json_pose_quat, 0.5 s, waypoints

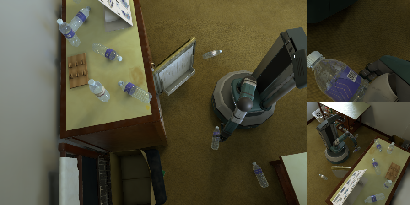R 327 338 136, 60 -16 -78, -70 36 -61, 55, tips 15 13 124, 21 82 125, 4 83 126. Base. Camera 716 630 2001, 7 -36 -93, -99 11 -12
{"arm": {"position": [0.327, 0.338, 0.136], "rotation": [0.222, -0.510, 0.795, -0.244], "gripper": 0.055, "thumb": [0.015, 0.013, 0.124], "index": [0.021, 0.082, 0.125], "middle": [0.004, 0.083, 0.126]}, "base": [0.000, 0.000, 0.000]}

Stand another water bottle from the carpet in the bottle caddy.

{"arm": {"position": [0.387, 0.305, 0.170], "rotation": [0.212, -0.200, 0.930, -0.223], "gripper": 0.040, "thumb": [0.018, 0.045, 0.117], "index": [0.021, 0.060, 0.122], "middle": [0.004, 0.072, 0.123]}}
